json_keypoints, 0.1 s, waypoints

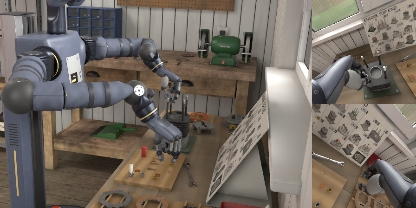R 559 -347 114, 0 0 -100, 100 -5 0, 10, tips 15 29 125, 15 65 126, 7 43 74, -10 40 66, -21 39 59. L 493 107 164, 8 -27 -96, -99 -16 -3, 1, tips 16 -35 124, 16 -57 126, 6 -44 67, -10 -41 60, -21 -40 54. Base. Camera 720 -1410 608, -18 94 -29, 98 20 4
{"right": {"points": [558.8, -347.1, 234.4, 543.7, -346.1, 114.4, 573.3, -347.6, 114.4], "thumb": [14.9, 29.4, 124.6], "index": [15.0, 64.7, 125.8], "middle": [6.6, 43.2, 73.7], "ring": [-9.5, 39.7, 65.8], "little": [-21.1, 39.5, 59.2]}, "left": {"points": [483.4, 139.7, 278.6, 482.4, 105.1, 163.2, 502.7, 108.4, 163.9], "thumb": [15.8, -34.7, 123.9], "index": [16.4, -56.5, 125.8], "middle": [6.5, -44.0, 67.1], "ring": [-10.2, -41.0, 59.6], "little": [-21.2, -40.5, 53.9]}, "base": [0.0, 0.0, 0.000]}

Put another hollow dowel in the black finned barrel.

{"right": {"points": [558.9, -347.4, 234.3, 544.3, -346.4, 114.4, 573.0, -347.9, 114.3], "thumb": [15.0, 29.2, 124.6], "index": [14.8, 64.3, 125.9], "middle": [6.5, 43.3, 73.9], "ring": [-9.5, 39.8, 65.9], "little": [-20.9, 39.4, 59.2]}, "left": {"points": [484.0, 157.0, 248.1, 482.1, 104.3, 139.8, 502.8, 107.5, 139.9], "thumb": [16.9, -39.7, 122.5], "index": [16.8, -52.8, 123.8], "middle": [6.4, -43.9, 67.4], "ring": [-10.0, -40.7, 60.3], "little": [-21.3, -39.9, 55.2]}, "base": [0.0, 0.0, 0.001]}
